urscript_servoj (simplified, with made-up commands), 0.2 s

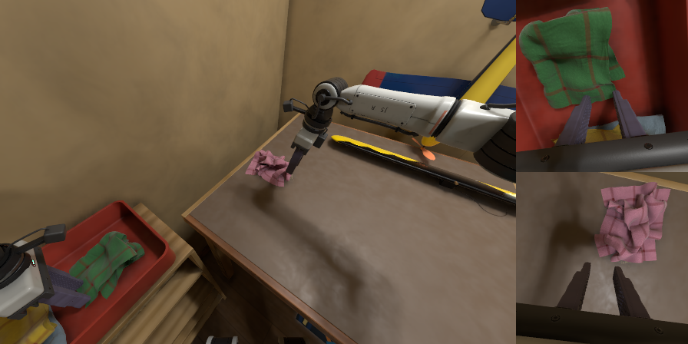R joints 93 27 -96 73 -84 75 -12, 586 -120 902, 11 17 -98, 85 -53 0, 40. L joints 28 110 -61 133 82 -56 -9, 236 429 814, 0 0 -100, -64 -77 1, 38. Torso joints 335. Base. Head 0 45. Camera 151 0 1307, 71 0 -71, 0 -100 0
right: servoj([1.6188, 0.4756, -1.6681, 1.2790, -1.4654, 1.3082, -0.2174])
right: rq_move(176)
left: servoj([0.4963, 1.9219, -1.0626, 2.3220, 1.4394, -0.9727, -0.1612])
left: rq_move(179)
set_torso([0.335])
set_base([0.000, 0.000, 0.0000])
set_head([0.0023, 0.7856])

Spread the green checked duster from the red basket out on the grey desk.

right: servoj([1.6186, 0.4743, -1.6682, 1.2773, -1.4653, 1.3085, -0.2178])
left: servoj([0.4697, 1.8723, -1.0832, 2.2967, 1.3779, -0.9525, -0.1274])
set_head([0.0048, 0.7855])
